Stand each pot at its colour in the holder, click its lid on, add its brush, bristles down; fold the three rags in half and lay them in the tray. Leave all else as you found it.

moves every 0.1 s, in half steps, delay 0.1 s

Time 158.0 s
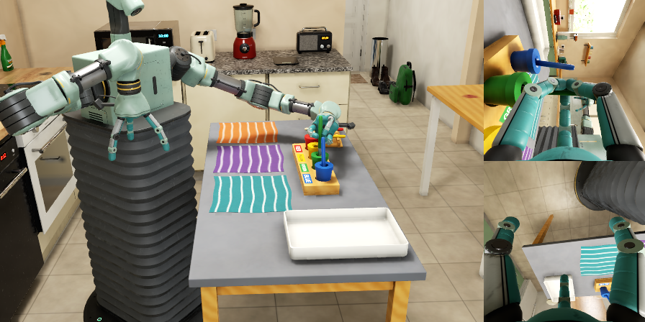C524 R426623554500600500561500579142t500418647i571541647m429541647e370584516 L563650628475500403548413488007t500510644i506499644m484492647e515639716

hold
hold
hold
Lt500495498i492501497m512507494
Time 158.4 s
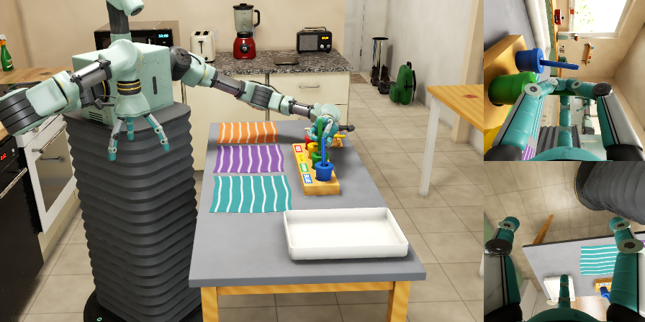C524 R426623554500600500561500579142t500418647i571541647m429541647e370584516 L563651628475500403548413488007t500510644i506499644m484492647e515639716

Lt500498499i497500499m504503498
Lt500501500i501500500m499500500
Lt500502500i502499500m498499500
Lt500503500i503498500m498499500
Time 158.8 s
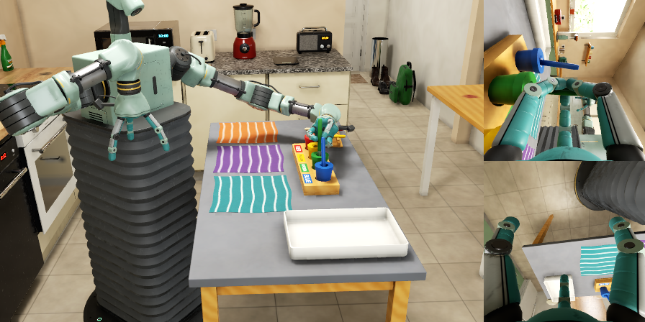C524 R426623554500600500561500579142t500418647i571541647m429541647e370584516 L563651628475500403548413488011t500512645i508499644m482491647e515639716

Lt500504500i503497500m497498500
Lt500512501i513490501m493495499
Lt500511502i513490502m496496500
Lt500509502
